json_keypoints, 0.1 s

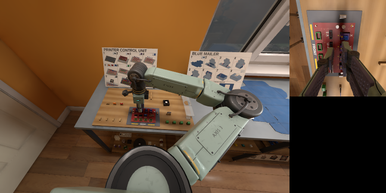R 570 56 87, 0 0 -100, 100 1 0, 15. Base. Head 4 48. Camera 235 6 567, 67 5 -74, 7 -100 0
{"arm": {"points": [570.4, 56.3, 207.5, 552.7, 55.7, 87.5, 587.7, 56.1, 87.4]}, "base": [0.0, 0.0, 0.000], "head": [0.069, 0.839]}

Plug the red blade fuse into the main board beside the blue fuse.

{"arm": {"points": [590.1, 96.8, 209.2, 572.5, 96.5, 89.2, 607.5, 96.8, 89.2]}, "base": [-0.2, 0.0, 0.000]}
